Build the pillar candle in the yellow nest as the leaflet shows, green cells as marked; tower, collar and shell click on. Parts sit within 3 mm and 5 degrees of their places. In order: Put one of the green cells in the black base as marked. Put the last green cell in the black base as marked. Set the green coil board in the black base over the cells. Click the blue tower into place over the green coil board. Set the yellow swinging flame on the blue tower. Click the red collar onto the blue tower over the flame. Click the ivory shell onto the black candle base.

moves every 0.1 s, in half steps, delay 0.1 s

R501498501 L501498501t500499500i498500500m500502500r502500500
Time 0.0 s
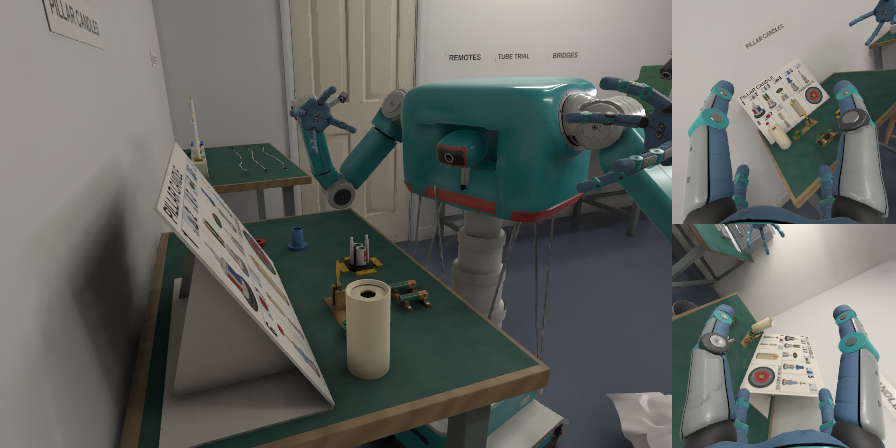C519 R494524490524507403408470475126t500427623i572500623m500572623r428500623e502584566 L586520384401509511508472596126t500573623i573500623m500427623r427500623e665578405

Lt500492501i492500501m500508501r508500501
Lt500487502i475500505m500525505r525500505
Lt500487502i472500505m500528505r528500505
Lt500487501i472500503m500528503r528500503
Lt500488500i472500499m500528499r528500499
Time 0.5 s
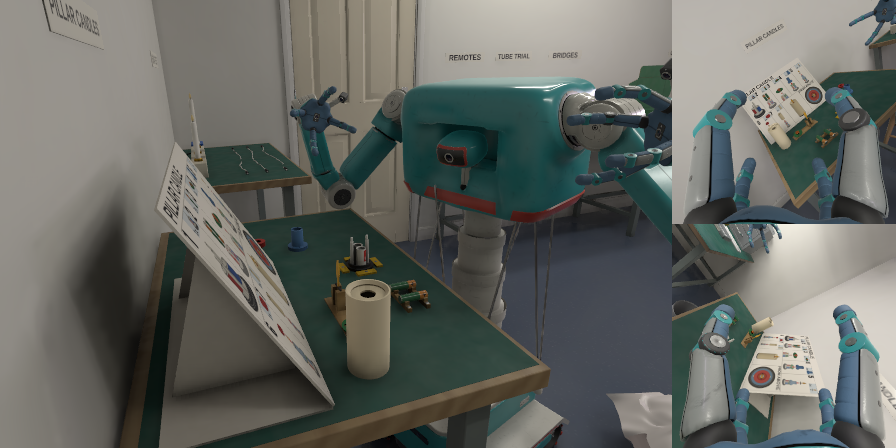C519 R494524490524507403408470475126t500427623i572500623m500572623r428500623e502584566 L586520384401509511508472596103t500562625i555500627m500445627r445500627e665578405

Lt500489499i473500496m500527496r527500496
Lt500490498i479500496m500527494r521500496
Lt500494498i487500496m500525491r513500496
Li494500498m500524489r506500498
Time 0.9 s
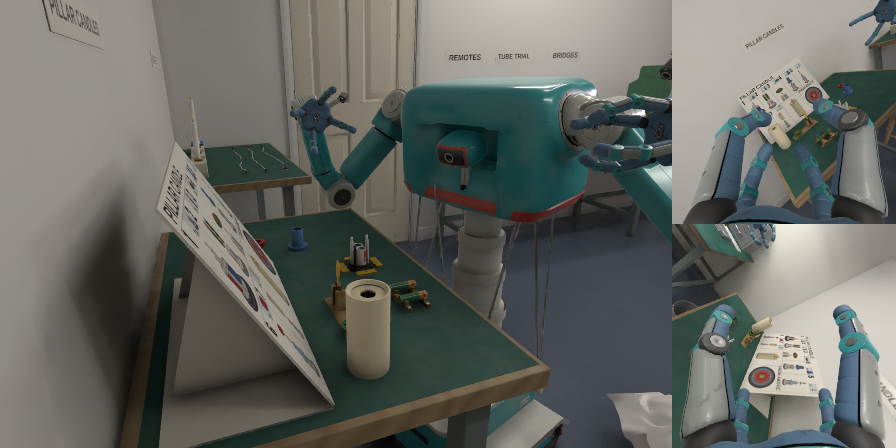C519 R494524490524507403408470475126t500427623i572500623m500572623r428500623e502584566 L586520384401509511508472596058t500548624i524500625m500476625r476500625e665578405

Lm500522486
Lm500521484
Lm500519483
Lm500515482
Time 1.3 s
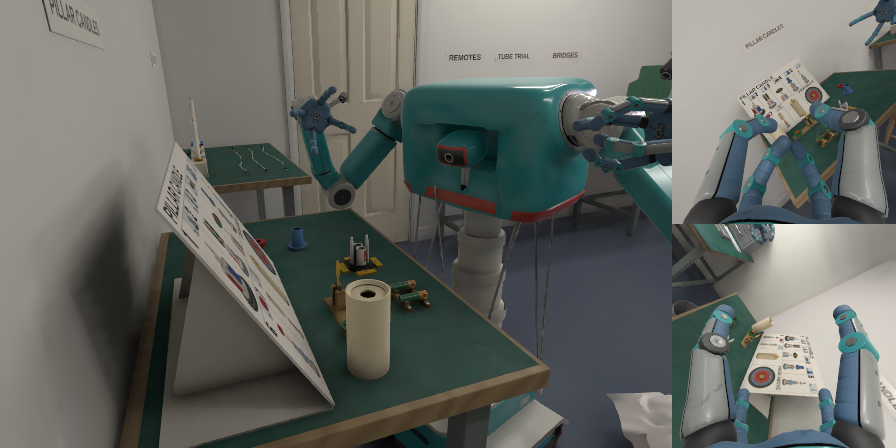C519 R494524490524507403408470475126t500427623i572500623m500572623r428500623e502584566 L586520384401509511508472596028t500544623i519500623m500503611r481500623e665578405

Lm500510485
Lm500505488
L501496501m500502490
L501494501m500501491
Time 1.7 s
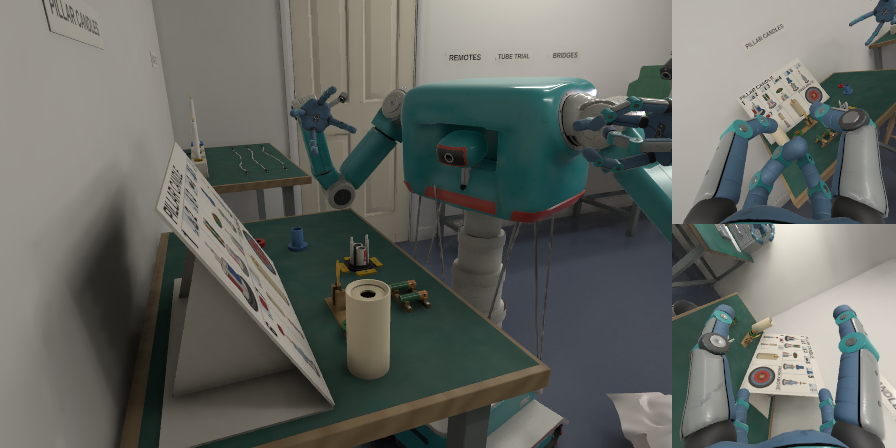C519 R494524490524507403408470475126t500427623i572500623m500572623r428500623e502584566 L586520384401509511508472596013t500544623i519500623m500518593r481500623e665578405

Lm500500491
Lm500499492
Lm500499494
L499500501501500499500
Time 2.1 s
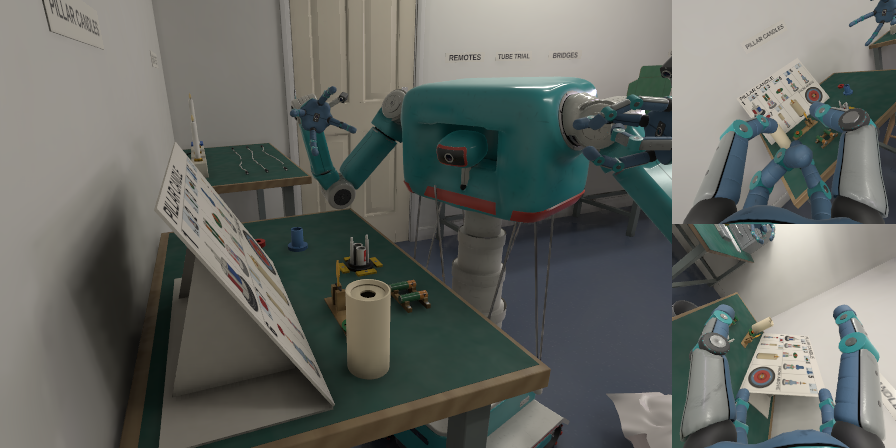C519 R494524490524507403408470475126t500427623i572500623m500572623r428500623e502584566 L586520384401509511508472596013t500544623i519500623m500518582r481500623e665578405

L490510504510498493500
L474520507520494487500
L456536514535488479500
L440550517546482471500
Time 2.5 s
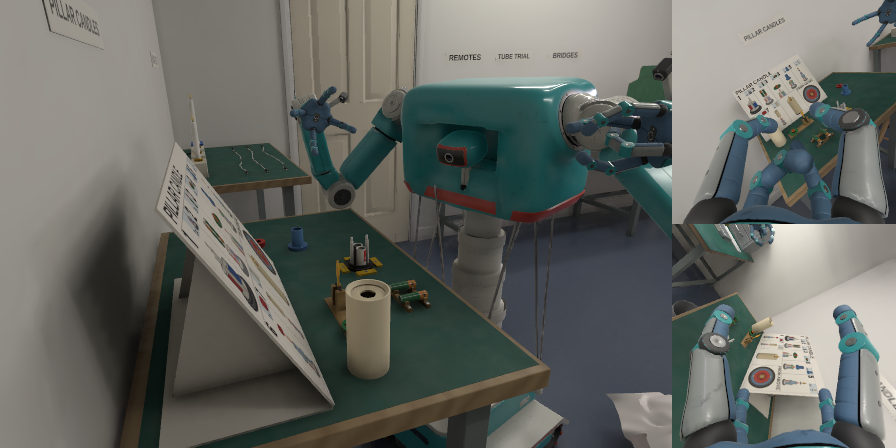C519 R494524490524507403408470475126t500427623i572500623m500572623r428500623e502584566 L583523385401513510505464593014t500544623i519500623m500517579r481500623e666577404

L431558520552476468500
L427562521555472465500e487472466
L426562523557468467500e466474458
R500498500 L427562521555464468500e449478454
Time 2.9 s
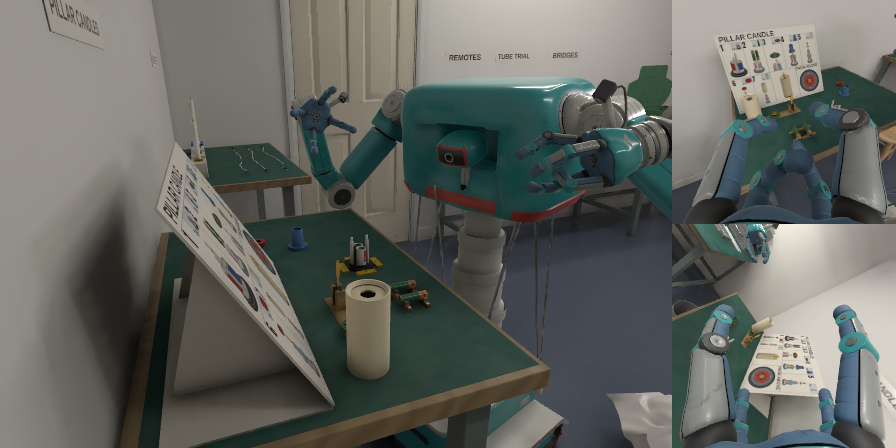C519 R495524490524507403408470475126t500427623i572500623m500572623r428500623e502584566 L568536389406534503478434572014t500544623i519500623m500517579r481500623e667571399

L426562523554462470500e430486456
L426562523552458471500e409496464
L426562523549454471500e395508475
L426562523546452474500e386516488
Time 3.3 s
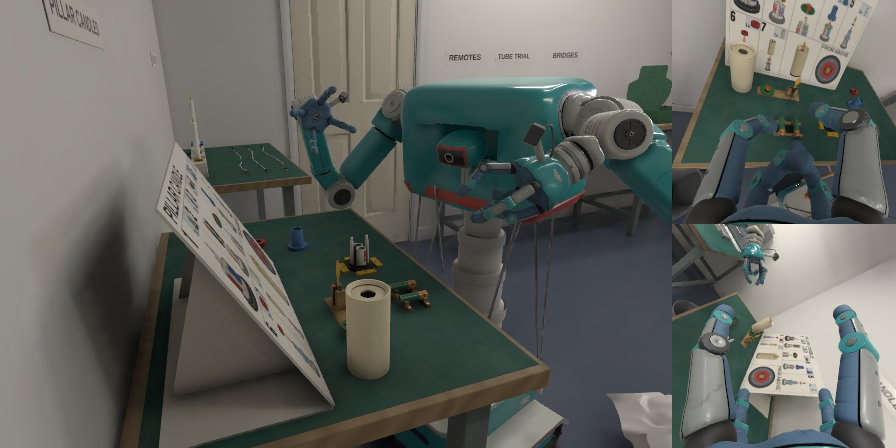C519 R494524490524507403408470475126t500427623i572500623m500572623r428500623e502584566 L552551394417555495446422531014t500544623i519500623m500517579r481500623e651568390

L427558521542452475500e388520503
L437552520536456477500
L454538515526466484500
L471524510516478491500
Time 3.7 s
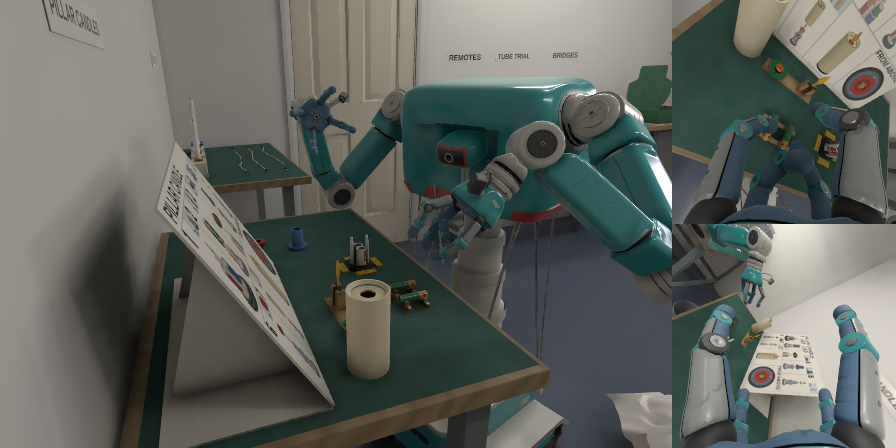C519 R494524490524507403408470475126t500427623i572500623m500572623r428500623e502584566 L536565398432573488429431484014t500544623i519500623m500517579r481500623e627572390

L487510507507490496500
hold
hold
hold
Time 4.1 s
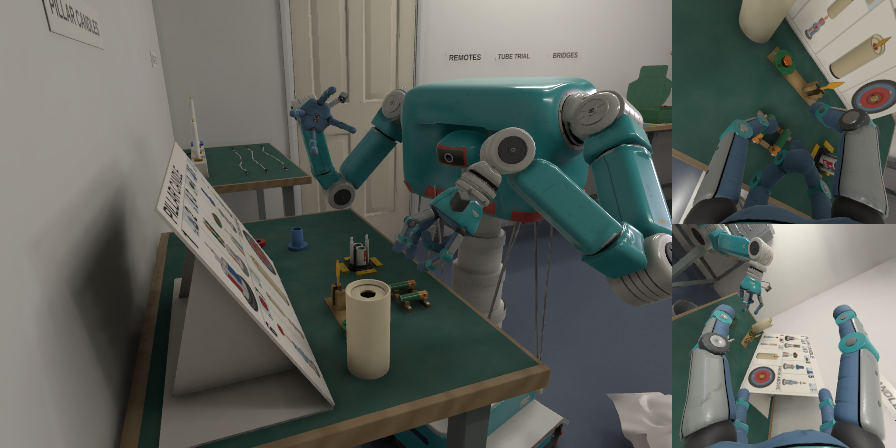C519 R494524490524507403408470475126t500427623i572500623m500572623r428500623e502584566 L532569399437576487429436471014t500544623i519500623m500517579r481500623e621573392

hold
L498500513493500498500
L495504527485498495500
L491514538479498492500e475490496
L493526542479500492500e481484491
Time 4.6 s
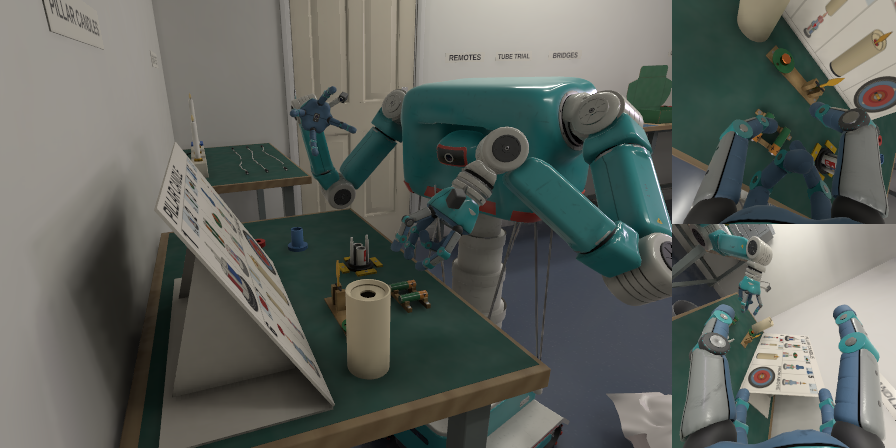C519 R494524490524507403408470475126t500427623i572500623m500572623r428500623e502584566 L532570402438577482428436475014t500544623i519500623m500517579r481500623e619572392

L496536531486500497500e496486490
L499542517494500500500e513494493
L500542508e518504499
L500536503
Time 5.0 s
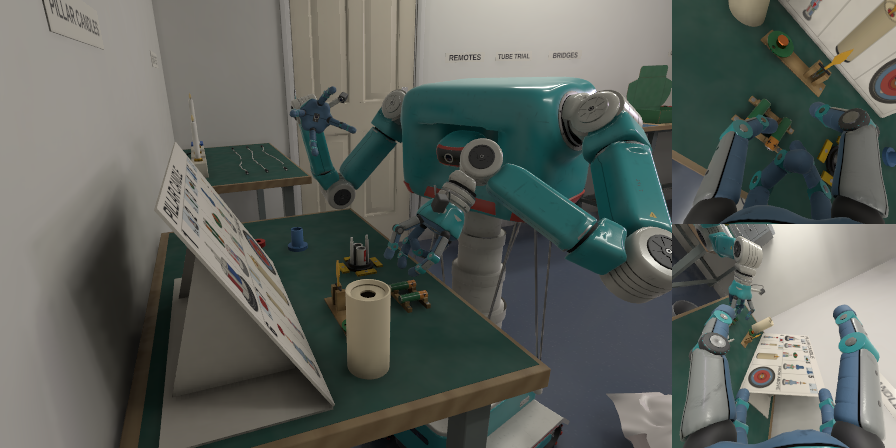C519 R494524490524507403408470475126t500427623i572500623m500572623r428500623e502584566 L530578408441576474426436482014t500544623i519500623m500517579r481500623e617570390

L500524500500500500500
L501516501
hold
hold
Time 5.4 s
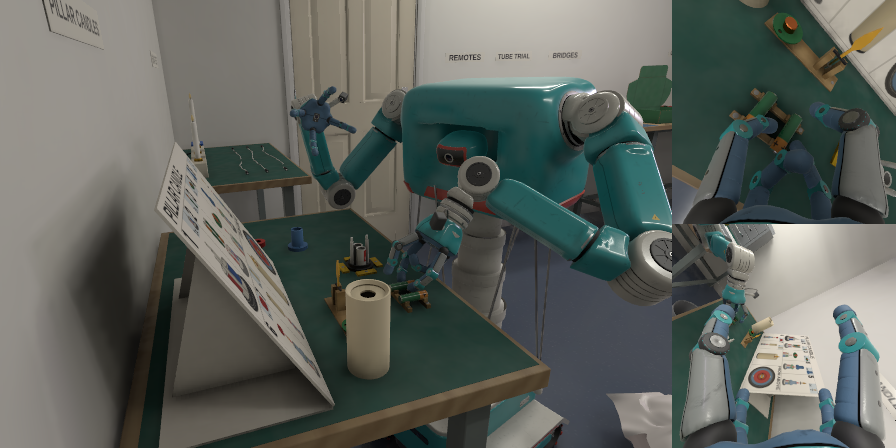C519 R494524490524507403408470475126t500427623i572500623m500572623r428500623e502584566 L530584408441576474425436482014t500544623i519500623m500517579r481500623e620572391

hold
Li495500500r505500500
hold
L500498500
Li495500500r505500500
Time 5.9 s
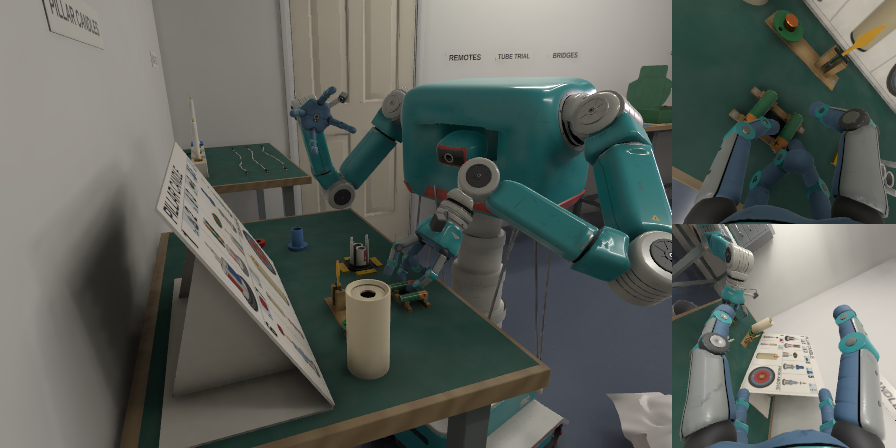C519 R494524490524507403408470475126t500427623i572500623m500572623r428500623e502584566 L530585408441576474425436482014t500544623i515500623m500517579r485500623e620572391

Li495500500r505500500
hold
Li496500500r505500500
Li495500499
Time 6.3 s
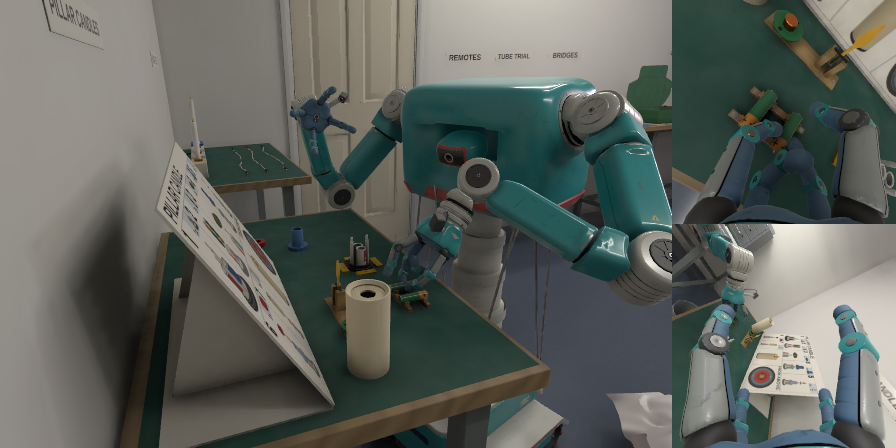C519 R494524490524507403408470475126t500427623i572500623m500572623r428500623e502584566 L530585408441576474425436482014t500544623i511500624m500517579r487500625e620572391

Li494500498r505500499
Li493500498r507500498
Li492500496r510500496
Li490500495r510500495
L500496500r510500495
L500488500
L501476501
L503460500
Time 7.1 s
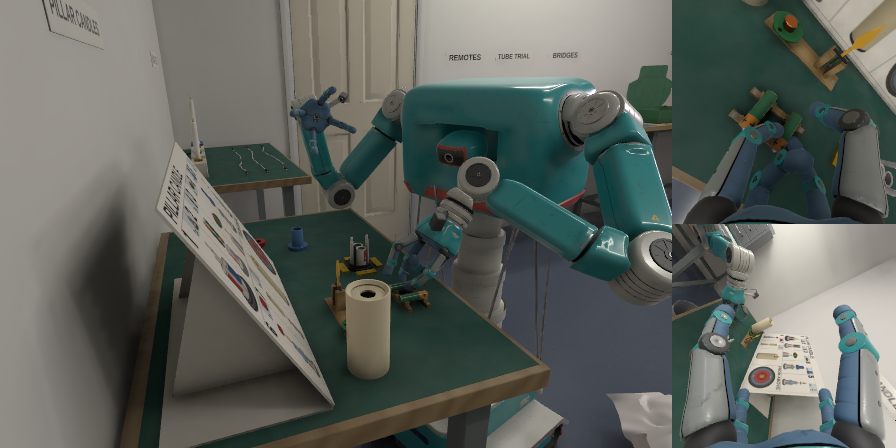C519 R494524490524507403408470475126t500427623i572500623m500572623r428500623e502584566 L530584408441576474425436482014t500544623i510500624m500517579r488500625e620571391

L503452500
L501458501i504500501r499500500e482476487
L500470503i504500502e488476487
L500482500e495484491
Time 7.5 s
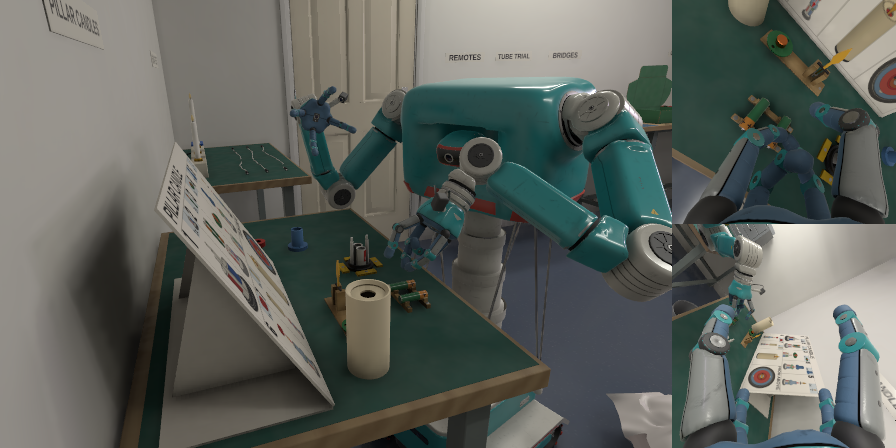C519 R494524490524507403408470475126t500427623i572500623m500572623r428500623e502584566 L530575408441576474426436482014t500544623i505500622m500517579r494500623e616567388

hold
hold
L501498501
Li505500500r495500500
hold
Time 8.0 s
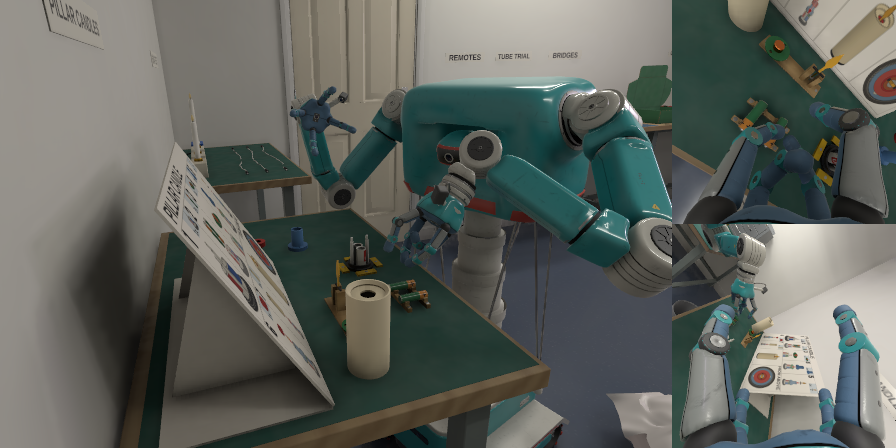C519 R494524490524507403408470475126t500427623i572500623m500572623r428500623e502584566 L530573408441576474426436481014t500544623i508500623m500517579r492500623e615565387

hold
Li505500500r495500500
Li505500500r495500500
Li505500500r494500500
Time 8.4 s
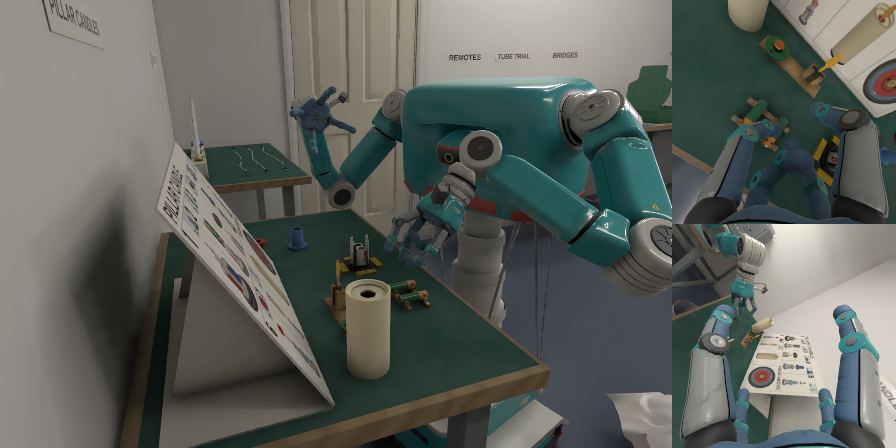C519 R494524490524507403408470475126t500427623i572500623m500572623r428500623e502584566 L530573408441576474426436481014t500544623i513500623m500517579r487500623e615565387

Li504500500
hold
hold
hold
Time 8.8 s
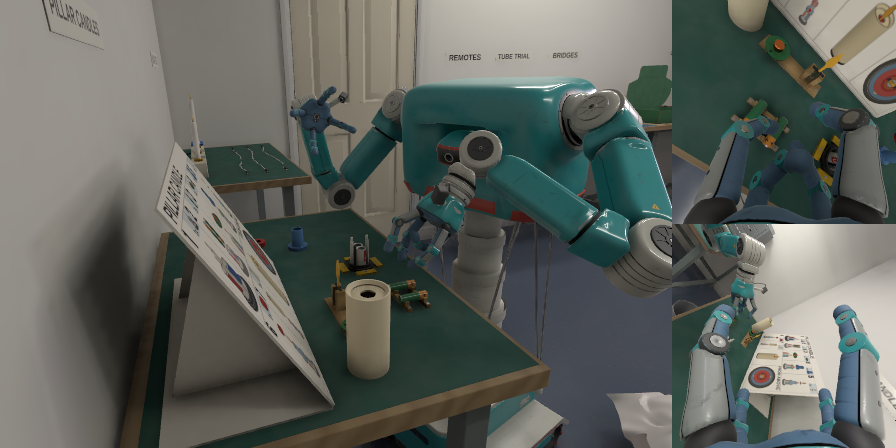C519 R494524490524507403408470475126t500427623i572500623m500572623r428500623e502584566 L530573408441576474426436481014t500545623i518500623m500517579r482500623e615565387

L501506501
L501518501
L499530501
L499536501
L500536503
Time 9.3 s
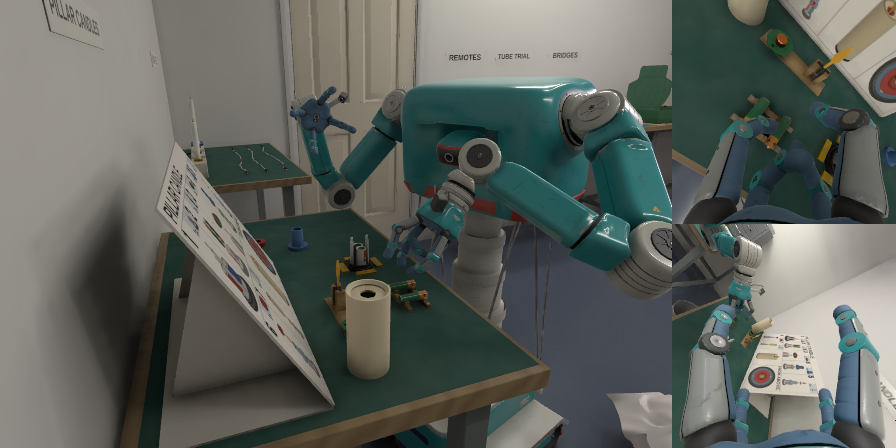C519 R494524490524507403408470475126t500427623i572500623m500572623r428500623e502584566 L530578408441576474425436481014t500545623i518500623m500517579r482500623e617567388

L501530501
L501520501
L501512501
L500504500
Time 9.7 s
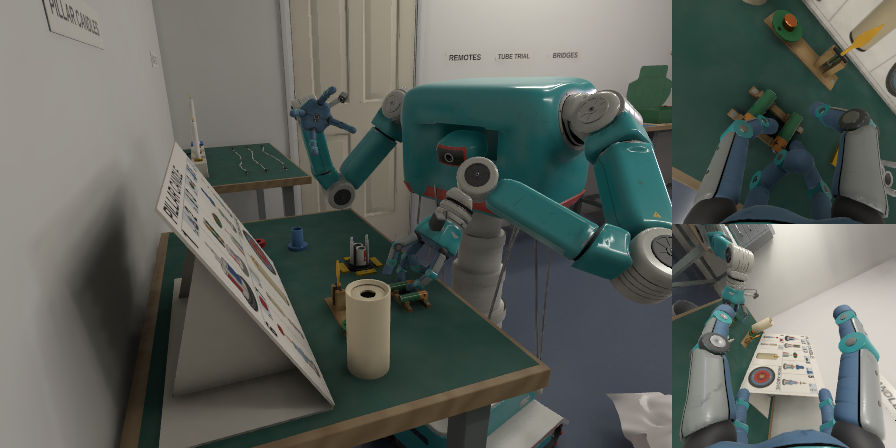C519 R494524490524507403408470475126t500427623i572500623m500572623r428500623e502584566 L530585409441576474425436482014t500545623i518500623m500517579r482500623e620570390

hold
Li501500500
Li501500501
Lr505500500
Li495500500
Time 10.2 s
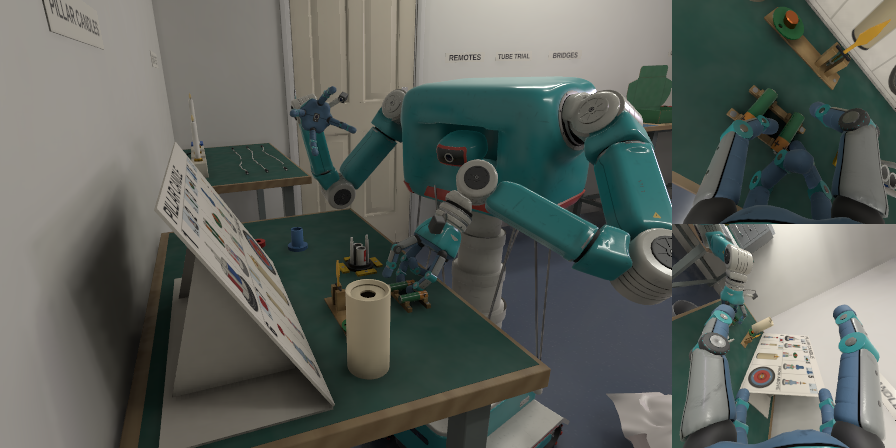C519 R494524490524507403408470475126t500427623i572500623m500572623r428500623e502584566 L530586409441576474425436482014t500545623i518500623m500517579r482500623e620570390

Li495500500
Lr505500500
L501498501i495500500r505500500
Li495500500
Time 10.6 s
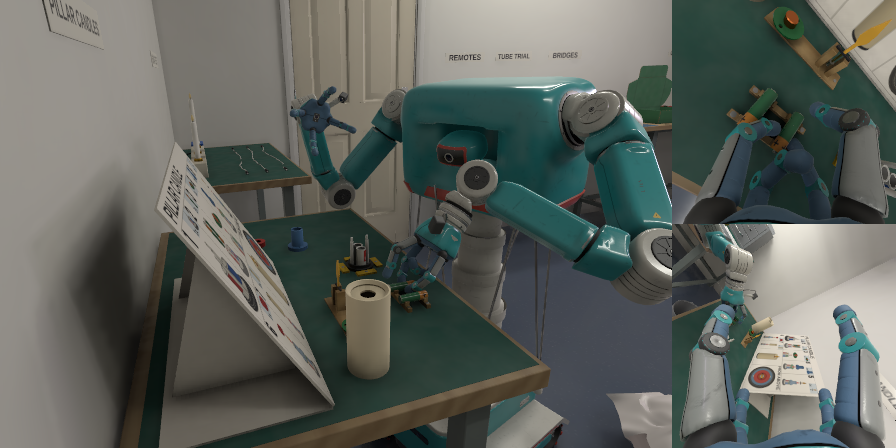C519 R494524490524507403408470475126t500427623i572500623m500572623r428500623e502584566 L530586409441576474425436482014t500545623i514500623m500517579r487500623e620570390

Lr505500500
Li495500500
hold
Li494500499r505500499
Li491500496r507500498
Li490500495r508500497
